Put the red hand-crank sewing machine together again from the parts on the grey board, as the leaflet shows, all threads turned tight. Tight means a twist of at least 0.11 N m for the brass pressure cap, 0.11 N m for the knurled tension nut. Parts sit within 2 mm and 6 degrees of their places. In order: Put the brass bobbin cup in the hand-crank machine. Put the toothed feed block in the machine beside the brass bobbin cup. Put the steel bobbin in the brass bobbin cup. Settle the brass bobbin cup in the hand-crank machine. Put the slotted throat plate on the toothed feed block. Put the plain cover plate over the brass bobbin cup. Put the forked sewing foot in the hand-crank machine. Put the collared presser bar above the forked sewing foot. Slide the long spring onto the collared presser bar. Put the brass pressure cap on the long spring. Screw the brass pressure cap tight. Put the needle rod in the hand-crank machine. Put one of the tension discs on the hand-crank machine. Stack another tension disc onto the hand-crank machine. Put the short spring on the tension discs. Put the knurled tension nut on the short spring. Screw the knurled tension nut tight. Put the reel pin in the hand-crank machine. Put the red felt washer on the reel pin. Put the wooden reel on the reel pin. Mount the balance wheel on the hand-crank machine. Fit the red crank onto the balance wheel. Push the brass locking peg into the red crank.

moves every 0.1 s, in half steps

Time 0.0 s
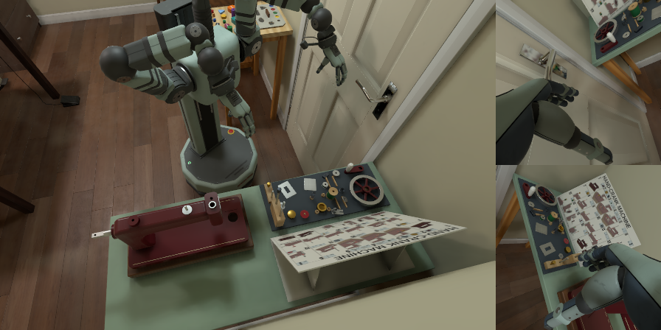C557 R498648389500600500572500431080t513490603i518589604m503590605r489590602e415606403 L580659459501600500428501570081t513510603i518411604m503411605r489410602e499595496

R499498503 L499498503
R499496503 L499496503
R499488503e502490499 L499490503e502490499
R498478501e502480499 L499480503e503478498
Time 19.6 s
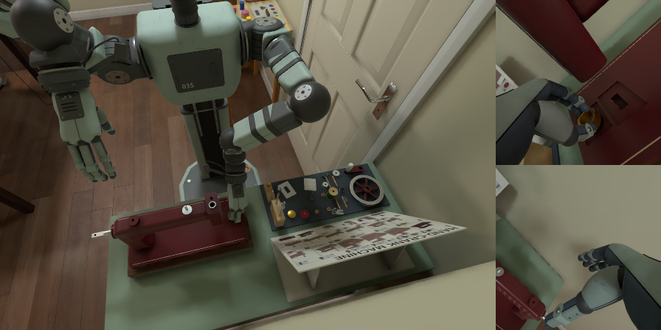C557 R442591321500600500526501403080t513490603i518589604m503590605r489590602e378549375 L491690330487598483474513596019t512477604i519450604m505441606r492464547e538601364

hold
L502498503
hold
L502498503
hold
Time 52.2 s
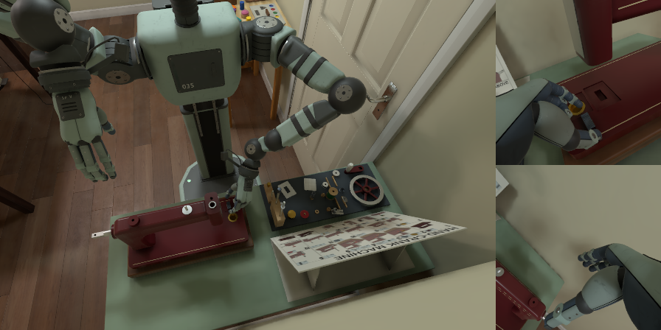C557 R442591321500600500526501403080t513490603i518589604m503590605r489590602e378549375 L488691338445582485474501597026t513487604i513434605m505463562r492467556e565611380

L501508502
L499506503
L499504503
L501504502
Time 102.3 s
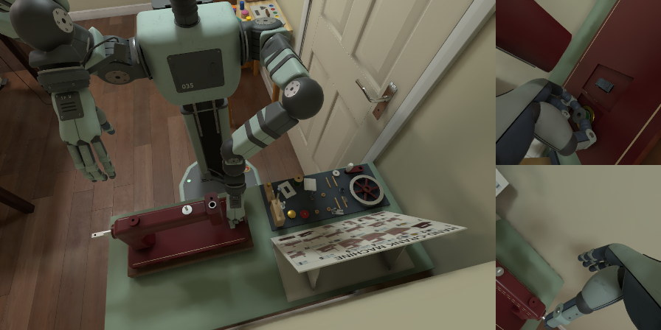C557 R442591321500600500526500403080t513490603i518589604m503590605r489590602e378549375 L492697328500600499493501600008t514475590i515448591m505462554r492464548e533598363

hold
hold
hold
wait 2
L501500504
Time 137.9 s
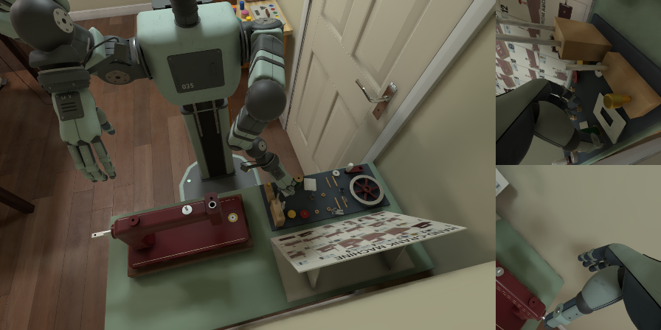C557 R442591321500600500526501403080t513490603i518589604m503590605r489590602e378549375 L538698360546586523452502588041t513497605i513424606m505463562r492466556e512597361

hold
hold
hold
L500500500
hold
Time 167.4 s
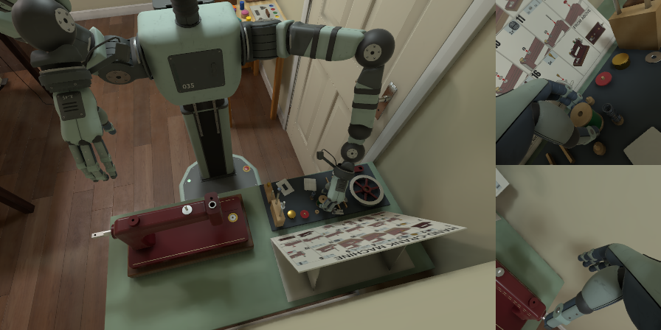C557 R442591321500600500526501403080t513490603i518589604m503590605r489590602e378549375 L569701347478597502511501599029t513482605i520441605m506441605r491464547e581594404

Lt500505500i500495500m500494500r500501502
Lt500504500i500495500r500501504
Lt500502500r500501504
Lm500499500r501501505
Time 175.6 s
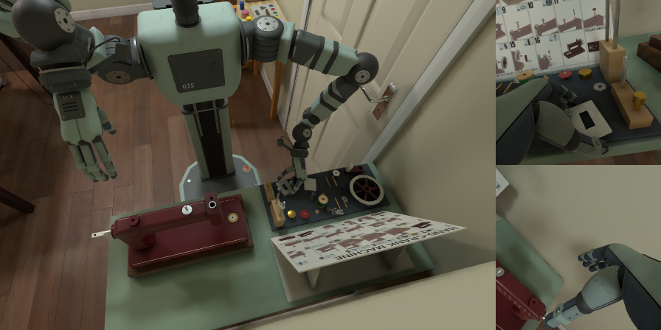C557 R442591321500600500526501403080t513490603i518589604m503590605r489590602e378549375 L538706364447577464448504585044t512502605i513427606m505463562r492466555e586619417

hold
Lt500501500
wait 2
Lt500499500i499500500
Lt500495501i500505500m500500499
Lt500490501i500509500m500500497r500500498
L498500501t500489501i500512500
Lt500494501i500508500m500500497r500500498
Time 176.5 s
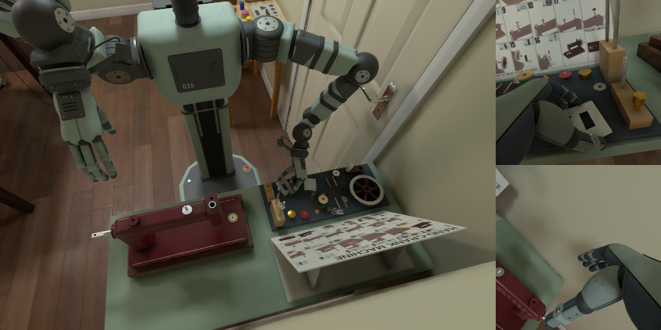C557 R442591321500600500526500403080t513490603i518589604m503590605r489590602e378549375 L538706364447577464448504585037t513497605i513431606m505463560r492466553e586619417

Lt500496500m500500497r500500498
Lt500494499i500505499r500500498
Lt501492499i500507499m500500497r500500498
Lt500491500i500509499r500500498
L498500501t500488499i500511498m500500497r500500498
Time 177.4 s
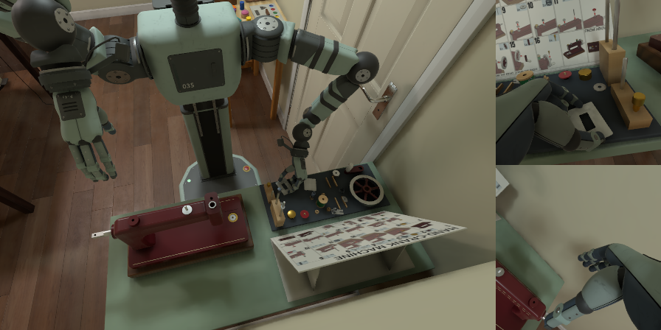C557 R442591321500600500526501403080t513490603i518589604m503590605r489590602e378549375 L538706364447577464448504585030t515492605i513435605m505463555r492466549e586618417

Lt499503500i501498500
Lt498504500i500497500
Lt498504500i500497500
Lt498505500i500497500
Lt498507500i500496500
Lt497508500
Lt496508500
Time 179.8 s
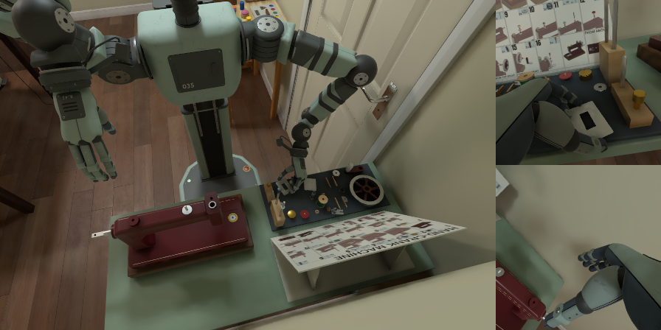C557 R442591321500600500526501403080t513490603i518589604m503590605r489590602e378549375 L538706364448577462449508585039t513498605i513431605m505463562r492466555e586621417

L498502501t500492501i501508500r500500497
L498502501t500490500i501509499m500500497
Lt500489500i500509499m500500497r500500498
Lt500488500i500510499r500500498
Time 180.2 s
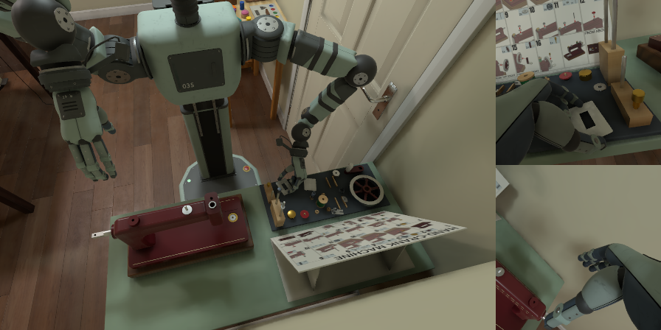C557 R442591321500600500526500403080t513490603i518589604m503590605r489590602e378549375 L538706364448576462448508585035t513497605i514434605m505463558r492466553e585621417

Lt500487500i500511499m500500497r500500498
hold
Lm500500498r500500498
Lm500500498r500500498
L498494501
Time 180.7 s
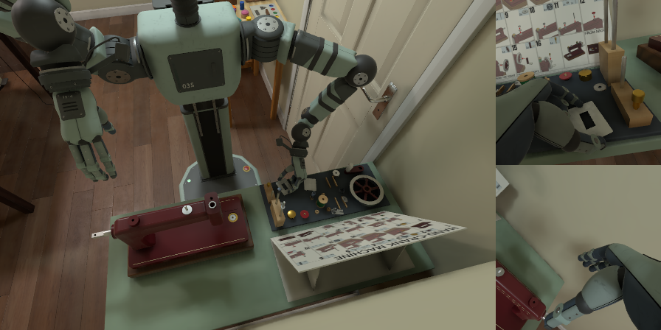C557 R442591321500600500526500403080t513490603i518589604m503590605r489590602e378549375 L538706364448577462449508585035t513496605i513434606m505463555r492466549e585621417

L498480501m500499498r500499498
L497462499500502500500
L494444502500504500500
L486430500500504500500
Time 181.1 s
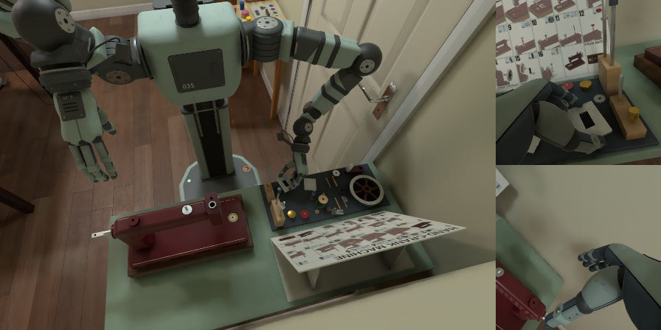C557 R442591321500600501526501403080t513490603i518589604m503590605r489590602e378549375 L538697364448577463450508586035t513495605i513433606m505462553r492465548e587614422

L473420496501506502500t500489500i501512498r500499499
L458424492501508502500
L445440486500508500500
L432458478502510499500
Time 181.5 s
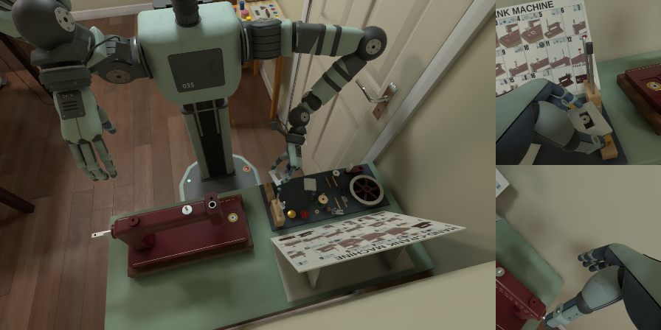C557 R442591321500600500526500403080t513490603i518589604m503590605r489590602e378549375 L528682361446577466455507589035t513496605i512434606m505462553r492464547e588606427

L419476465503510501500
L408492456503512501500
L406504449501512502500
L410510444501512502500
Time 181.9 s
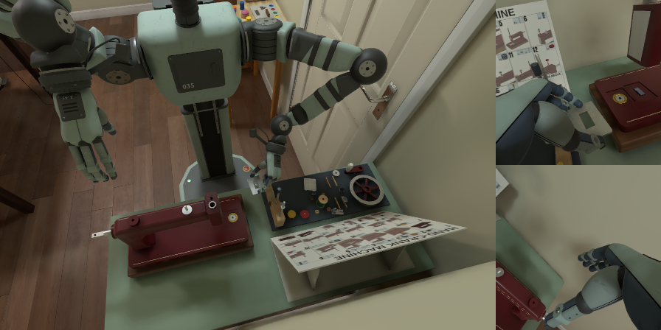C557 R442591320500600501526501403080t513490603i518589604m503590605r489590602e379549375 L508681350442577473463505593035t513496605i512434606m505462553r492464547e581605402

L412514441501512502500
L417518437500510500500e419488400
L423522436502508499500e425494420
L430522438503508501500e429498437
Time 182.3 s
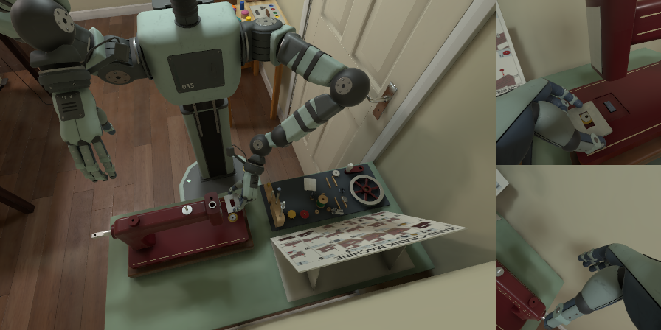C557 R442591321500600500526501403080t513490603i518589604m503590605r489590602e378549375 L490686336440577478470504595035t513496605i512434606m505462553r492464547e564603379

L442520445501506502500
L454520456500506500500
L466516467500504500500t499489499
L478510478
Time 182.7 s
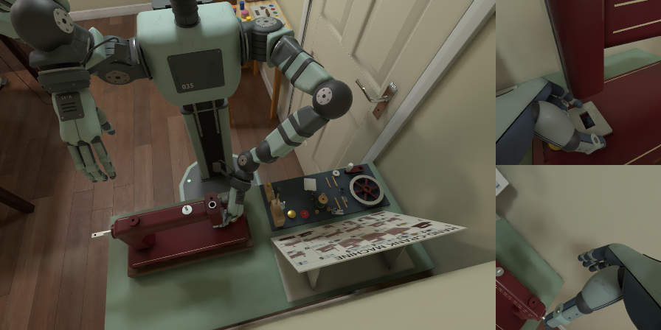C557 R442591320500600500526501403080t513490603i518589604m503590605r489590602e378549375 L480690326439577481473503596035t513496605i512434606m505462553r492464547e553605371

L493504493
L500500500
hold
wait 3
L502498503
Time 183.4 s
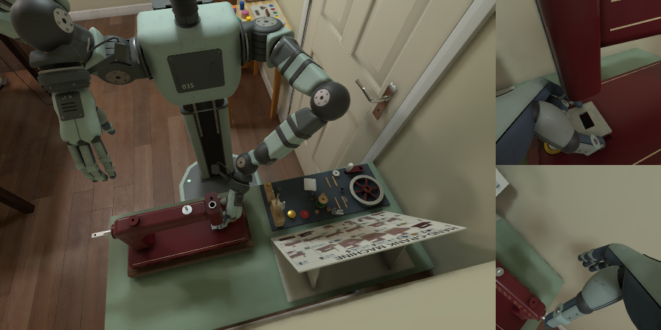C557 R442591321500600500526501403080t513490603i518589604m503590605r489590602e378549375 L480691325439577481473503596035t512496604i512434606m505462553r492464547e552606370

hold
L502498503
hold
hold
L501502502497500499500
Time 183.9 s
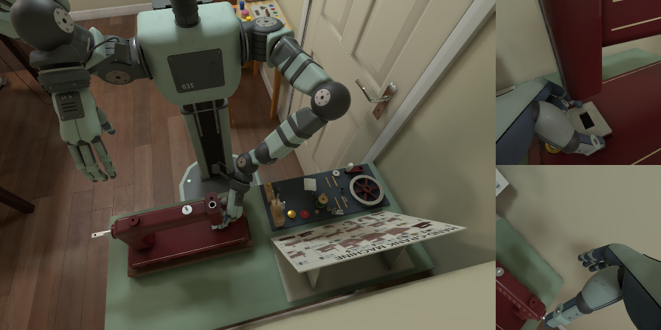C557 R442591321500600500526501403080t513490603i518589604m503590605r489590602e378549375 L480691326439577481473503596035t512496604i512434606m505462553r492464547e552606370

L501504502492500498500
L499504503492500498500
L499504503492498498500
hold
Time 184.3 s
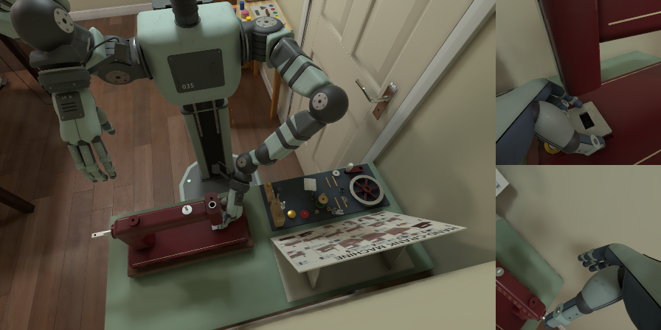C557 R442591321500600500526501403080t513490603i518589604m503590605r489590602e378549375 L480692326440576476473509596035t512496604i512434606m505462553r492464547e551609370

hold
hold
hold
L498500501502502499500
L497502502
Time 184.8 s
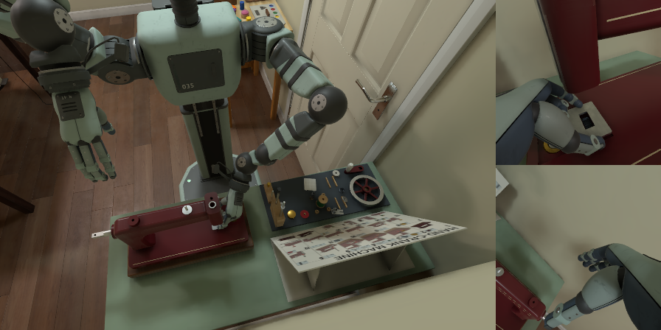C557 R442591321500600500526501403080t513490603i518589604m503590605r489590602e378549375 L480692325440577476473509596035t512496604i512434606m505462553r492464547e551609369

L498502501
L501504502
hold
L501498502
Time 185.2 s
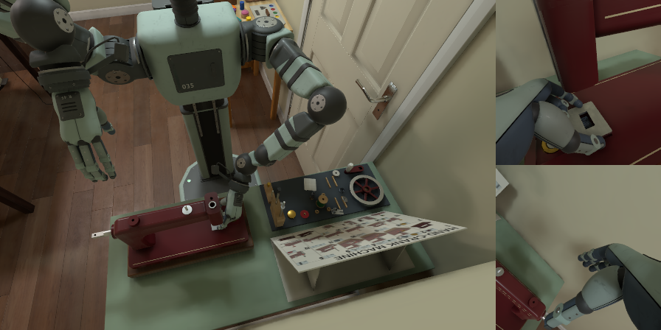C557 R442591321500600500526500403080t513490603i518589604m503590605r489590602e378549375 L480693325440577477474509596035t513496604i512434606m505462553r492464547e550609369

L499498503
hold
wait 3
L502498503
L503498505
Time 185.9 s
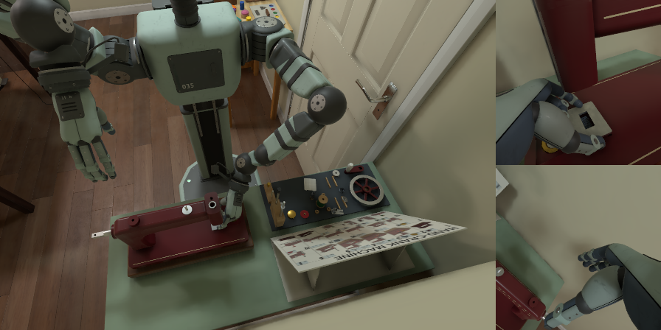C557 R442591321500600501526501403080t513490603i518589604m503590605r489590602e378549375 L480693326441577477474509596035t512496604i512434606m505462553r492464547e550609369

hold
hold
hold
Lt500494500i501506499
Lt501500500i500499500
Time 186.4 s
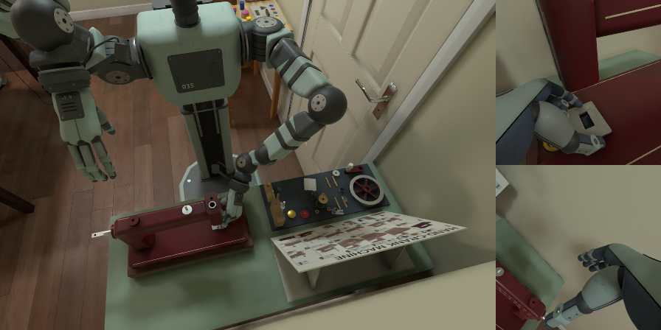C557 R442591321500600500526501403080t513490603i518589604m503590605r489590602e378549375 L480692326441577477473509596035t512496604i513433605m505462553r492464547e551609369

Lt500501500
hold
Lt500501500i500499500
Lt500504500i500492500m500501504r500501504
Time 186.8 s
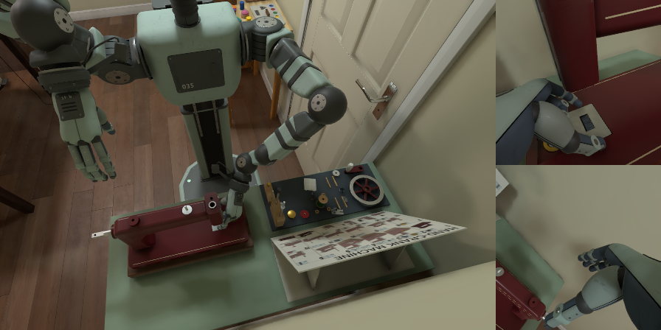C557 R442591321500600500526501403080t513490603i518589604m503590605r489590602e378549375 L480692326441577477474509596037t512497604i512432606m505462553r492464547e551609369

Lt500507500i500489500m500500505r500502505
Li500490500m500500505r500502506
Lt500503500m500500505r500501505
Lm500501504
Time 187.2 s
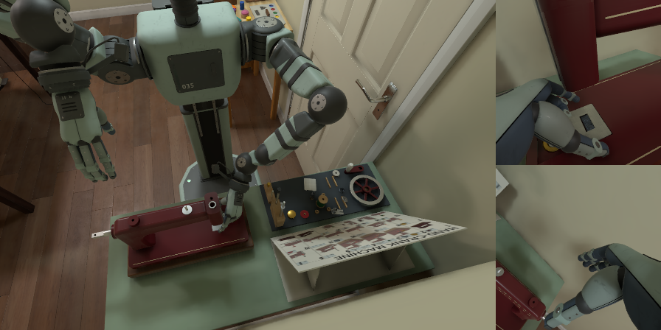C557 R442591321500600500526501403080t513490603i518589604m503590605r489590602e378549375 L480692326441577477474509596049t512503604i512421606m505463560r492466554e551609369

L504496502t500498500m500501503r500500502
L509488506m500500502
L514480507r500500501
L518476509
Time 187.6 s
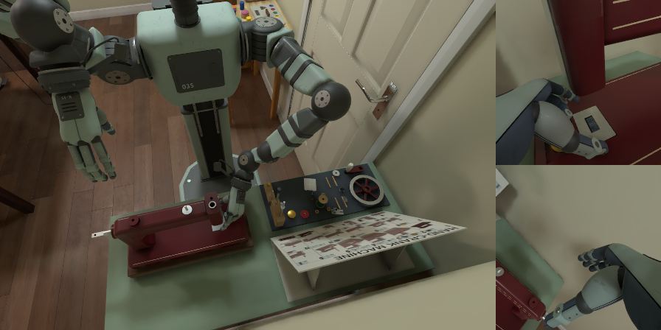C557 R442591321500600501526501403080t513490603i518589604m503590605r489590602e378549375 L482690327441577476473509596047t512501604i512421606m505463562r492466555e552607370

L516480509
hold
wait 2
Li500499500
L501498502t500502500i500497499
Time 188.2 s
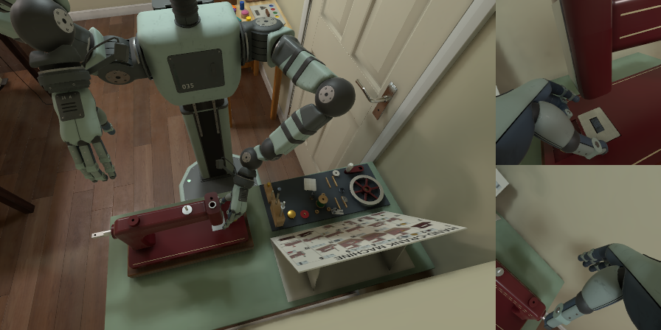C557 R442591320500600501526501403080t513490603i518589604m503590605r489590602e378549375 L484688327441577477473509596047t512501604i512421606m505463562r492466555e554604372

Lt500506500i500494499
Lt500508499i500492498
Lt501507499i501493499
hold
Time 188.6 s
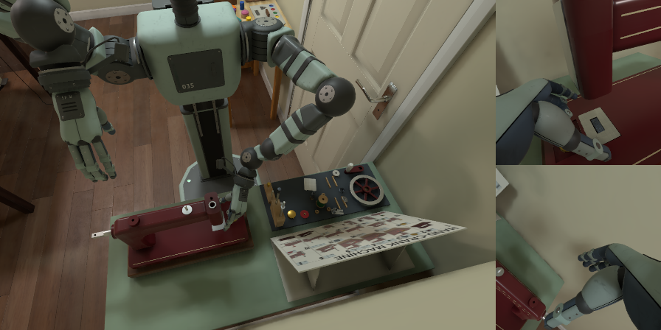C557 R442591321500600500526501403080t513490603i518589604m503590605r489590602e378549375 L484688327441577477474509596058t512508604i512413604m505463562r492466555e554604372

hold
hold
hold
L514484507502500499500t500497501i500503501
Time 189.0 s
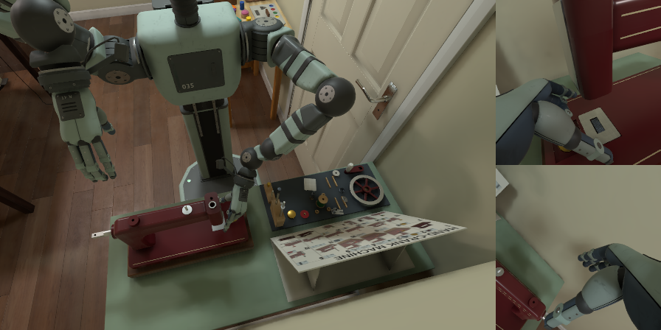C557 R442591321500600501526501403080t513490603i518589604m503590605r489590602e378549375 L484687327441577477474509596061t513510603i513411604m505463562r492466556e554604372

L531468513502502499500t499493501i499506501
L544456516501504497500t499491499i499509498
L554450519501506494500t500490494i500510493
L563440523503506493500t500489489i500510489
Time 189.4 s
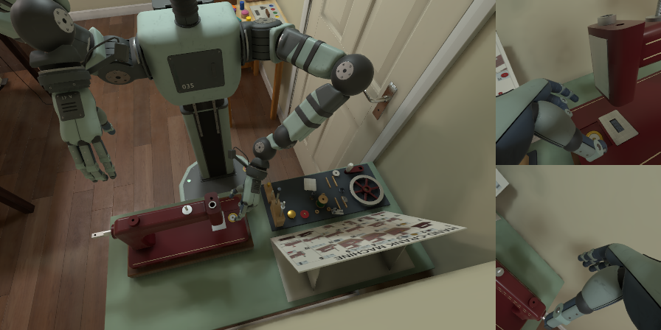C557 R442591321500600500526501403080t513490603i518589604m503590605r489590602e378549375 L495677331442579479477508597043t512499601i513423601m505463562r492466556e562594379

L568438527502508492500t500490488i500506493
L570438530503510491500t500496494i500504494
L572442532503510491500t500498497i500501499
L577448536503508491500t500497500i500504499m500500499r500500499
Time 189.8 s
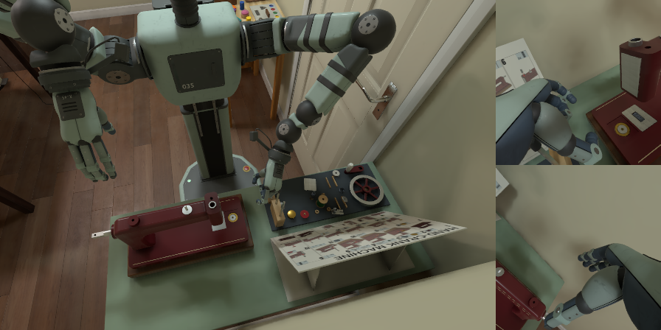C557 R442591321500600501526501403080t513490603i518589604m503590605r489590602e378549375 L511664338447583485484508598034t513492593i513429594m505463562r492466556e572579397

L579456539503510491500t500499498i500501498m500501500r500501500e539470606
L575474541505510489500t500499499i500501499r499500500e535490599
L574496542504510488500t500496499i500503499m500500499r500500499e528504585
L574518542502510489500t500500499i500500499m500499500r500499500
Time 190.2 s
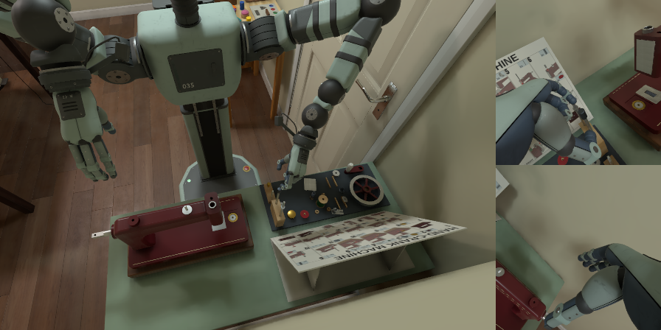C557 R442591321500600500526500403080t513490603i518589604m503590605r489590602e378549375 L528661347452587491492506599029t513489592i513432593m505464562r491466555e581576420

L572534539503510491500
L570550537505510489500m500500501r500500501
L568560537504510488500
L562566536502508489500t500501500
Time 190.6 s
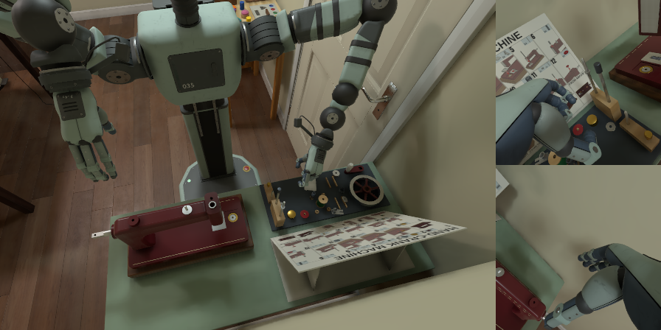C557 R442591321500600500526501403080t513490603i518589604m503590605r489590602e378549375 L544673355459591497499504600031t513491591i513431592m505463562r492466556e585582430

L558568533503508491500
L557570532503508491500
L554568531503508491500
L546558529503506493500
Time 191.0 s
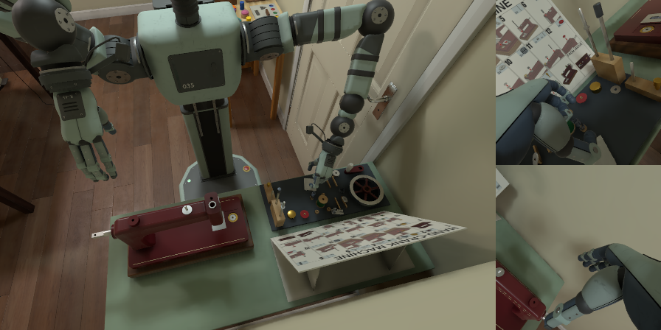C557 R442591321500600500526501403080t513490603i518589604m503590605r489590602e378549375 L557688362465594501506501600032t513491591i513430592m505463562r492466556e587590431

L539550527
L530536521501502497500e506528508
L522526514
L510512508501500497500
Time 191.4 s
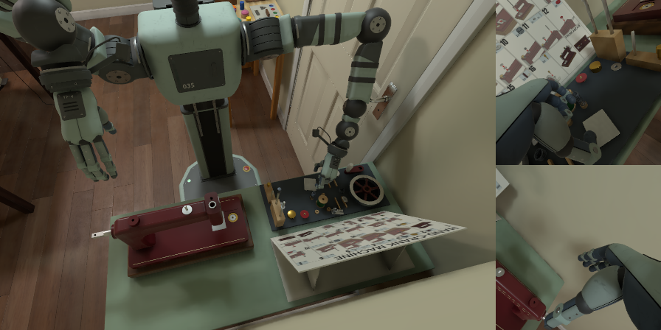C557 R442591321500600500526501403080t513490603i518589604m503590605r489590602e378549375 L563696366466594502507500600032t513491591i513430592m505463562r492466556e588596433

hold
hold
hold
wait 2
L497498502
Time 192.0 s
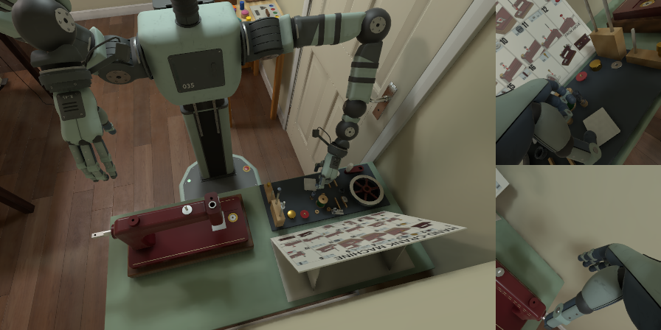C557 R442591321500600500526501403080t513490603i518589604m503590605r489590602e378549375 L564696366467594503507500600032t513491591i513430592m505463562r492466556e588596433

L494498502
hold
hold
hold
L498500501
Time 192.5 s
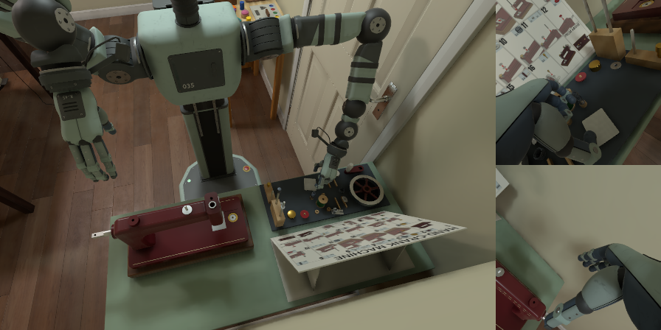C557 R442591321500600500526501403080t513490603i518589604m503590605r489590602e378549375 L563696366467594503507500600032t513491591i513430592m505463562r492466556e588596432

L498504501
L499506503
L499508503
L498508501
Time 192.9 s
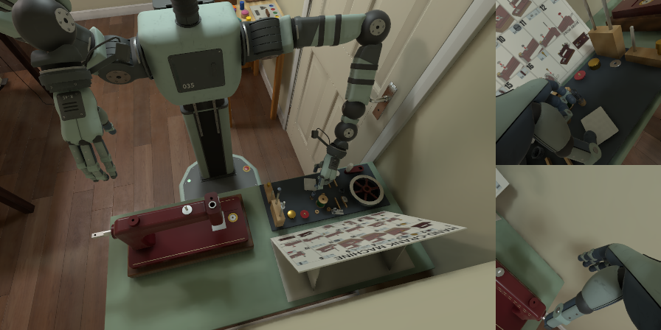C557 R442591321500600500526501403080t513490603i518589604m503590605r489590602e378549375 L563698366467594503507500600032t513491591i513430592m505463562r492466556e588597432

L498508501
L499508503
L499510503
L498508501498502501500
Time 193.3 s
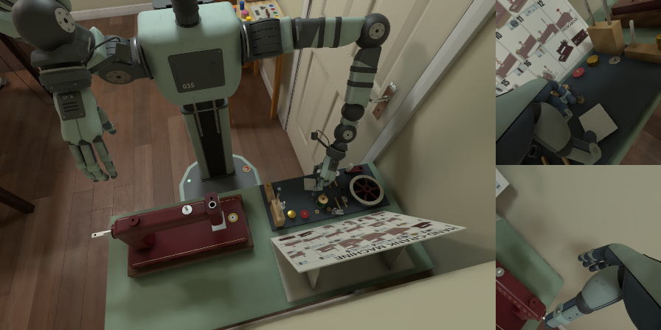C557 R442591321500600500526501403080t513490603i518589604m503590605r489590602e378549375 L563700366467594503507500600032t513491591i513430592m505463562r492466556e588599431

L498508501
L499508503
L499508503
L498508501
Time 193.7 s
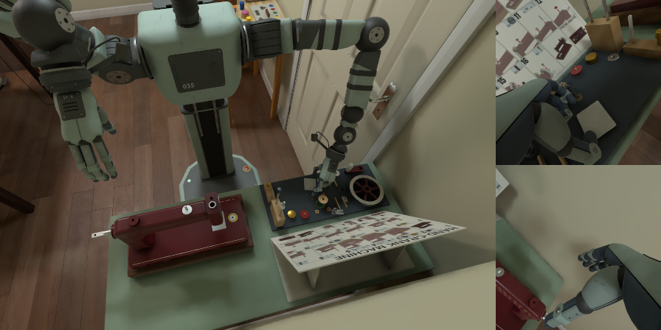C557 R442591321500600500526501403080t513490603i518589604m503590605r489590602e378549375 L563702366466594502508500600032t513491591i513430592m505463562r492466556e588601430

L498508501
L498508501
L499510503
L499510503
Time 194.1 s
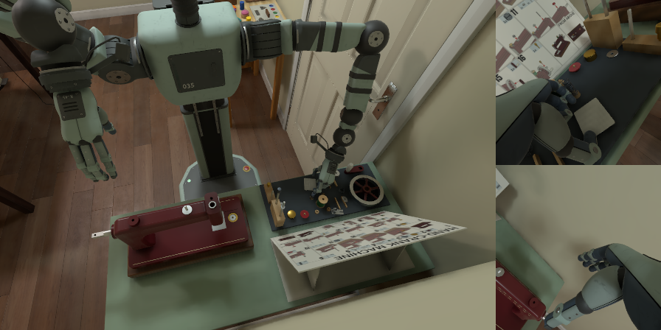C557 R442591321500600500526501403080t513490603i518589604m503590605r489590602e378549375 L564705366466594502508500600032t513491591i513430592m505463562r492466556e588602428

L498508501
L499508503
L499508503
L498506501
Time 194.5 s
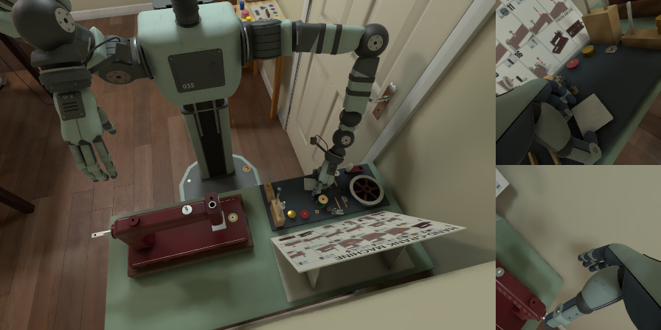C557 R442591321500600500526501403080t513490603i518589604m503590605r489590602e378549375 L564707366466594502508501600032t513491591i513430592m505463562r492466556e588603427

L498506501
L498504501
hold
L498500501
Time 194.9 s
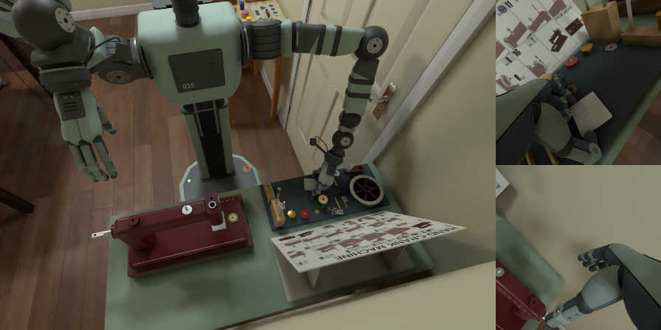C557 R442591321500600500526501403080t513490603i518589604m503590605r489590602e378549375 L564708366466594502508500600032t513491591i513430592m505463562r492466556e588604426

L498502501
L498498501
hold
hold
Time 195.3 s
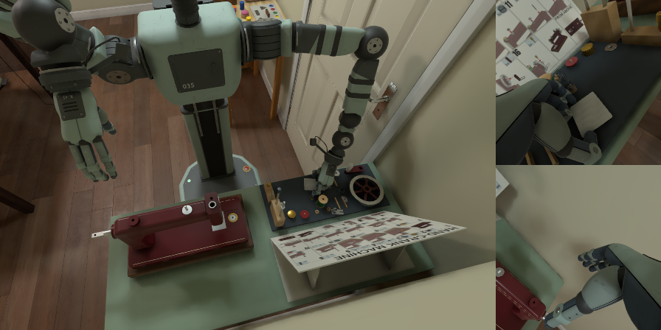C557 R442591321500600500526501403080t513490603i518589604m503590605r489590602e378549375 L564708366466594502508500600032t513491591i513430592m505463562r492466556e588604425

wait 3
Lt500498500i500501500
Lt500495500i500504500
hold
Li500504500
Lt500498499i500502499
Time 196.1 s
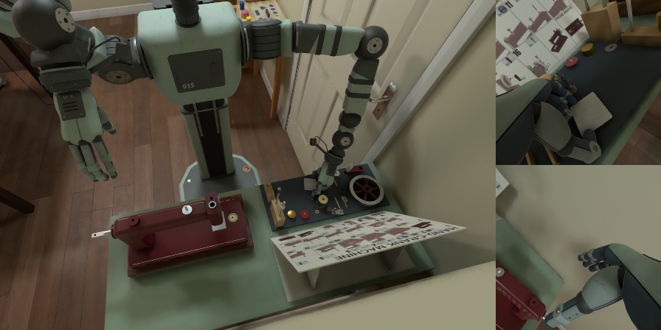C557 R442591321500600500526501403080t513490603i518589604m503590605r489590602e378549375 L564708366466594502508501600028t513489591i513433592m505463562r492466556e588604426

Lt501495499i501504499m500500498r500500498
Lt501494499i501506499m500500497
L498500501t500493499i501507499r500500497
Lm500500497
Lm500500497r500500498
Li501507498r500500498
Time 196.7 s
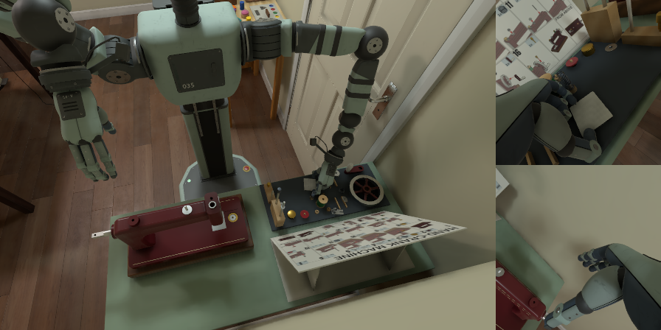C557 R442591321500600500526500403080t513490603i518589604m503590605r489590602e378549375 L564708366466594502508501600028t514488591i513432592m505463558r492466552e588604425

hold
Lm500500497r500500498
hold
Lr500500498
Lm500500498r500499498
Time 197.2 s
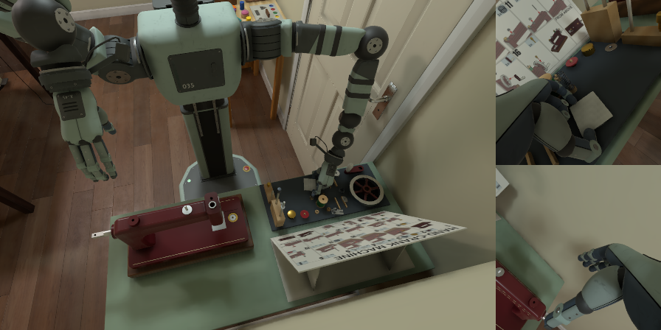C557 R442591321500600500526501403080t513490603i518589604m503590605r489590602e378549375 L564708366466594502508501600028t514488591i513432592m505463555r492466549e588604425

L498496504
L498490504
L498484501m500499499r500499499
L497484502
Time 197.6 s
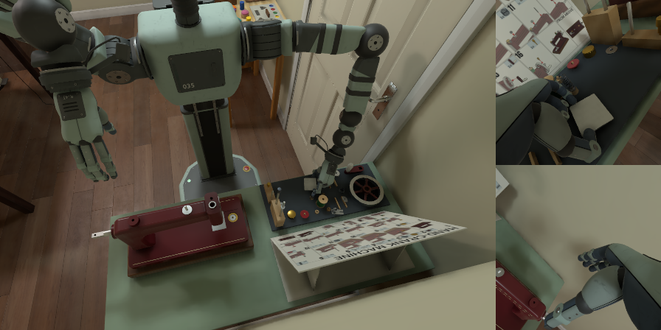C557 R442591321500600500526501403080t513490603i518589604m503590605r489590602e378549375 L564706366466594502508500600028t513488591i513432592m505463553r492465548e588603427

L497486502
L498488501
L498492501
hold
